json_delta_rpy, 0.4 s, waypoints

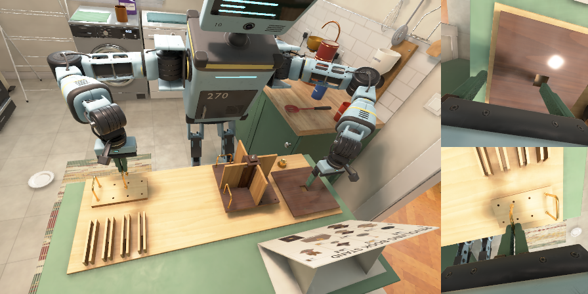R 369 -442 155, 1 -1 -100, 0 -100 1, 5. L 497 329 72, 0 0 -100, -1 -100 0, 104. Base. Camera 880 -309 749, -66 27 -70, 25 96 13

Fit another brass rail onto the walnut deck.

{"right": {"position": {"x": -11.6, "y": 147.6, "z": 26.4}, "rotation": {"roll": 0.4, "pitch": 0.3, "yaw": 0.0}, "grip": 0.00}, "left": {"position": {"x": 0.0, "y": 0.0, "z": -0.1}}}
